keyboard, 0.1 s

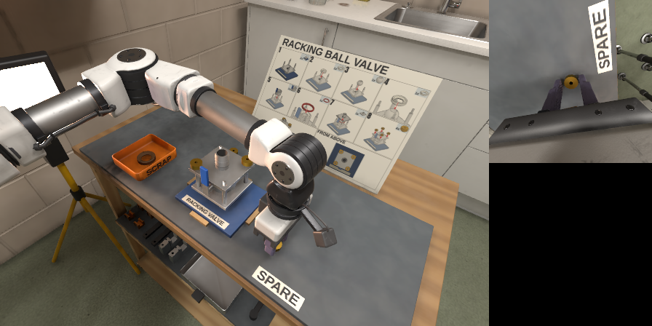R 86 471 271, 0 100 0, -65 0 -76, 32. Camera 504, 3 69 73, 100 -5 0

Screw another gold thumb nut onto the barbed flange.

> x13
